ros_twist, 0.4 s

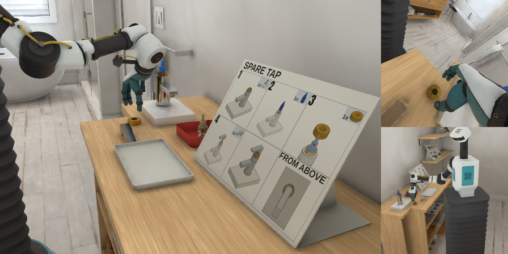R 426 -413 921, 0 0 -100, 25 97 0, 66, tips 15 6 124, 24 87 125, 6 87 125, -10 41 65, -22 39 60. Base. Camera -375 -1354 1286, 71 61 -34, 65 -76 0

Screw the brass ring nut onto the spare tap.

twist: {linear: {x: 0.000, y: 0.000, z: -0.004}, angular: {x: 0.00, y: 0.00, z: 0.00}}
gripper: {position: 0.066}
thumb: {thumb_x: 0.000, thumb_y: 0.000, thumb_z: 0.000}
index: {index_x: 0.000, index_y: 0.000, index_z: 0.000}
middle: {middle_x: 0.000, middle_y: 0.000, middle_z: 0.000}
ring: {ring_x: 0.000, ring_y: 0.000, ring_z: 0.000}
little: {little_x: 0.000, little_y: 0.000, little_z: 0.000}
cmd_vel: {linear: {x: 0.000, y: 0.000}, angular: {z: 0.000}}
